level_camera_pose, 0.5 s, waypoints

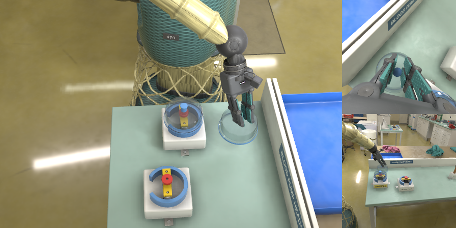R 206 948 710, 21 87 -44, -91 0 -42, 19. Camera 1065, 0 80 61, 100 0 0
R552737427521587456409500458019

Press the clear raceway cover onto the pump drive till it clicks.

R539719394516587454406500466001
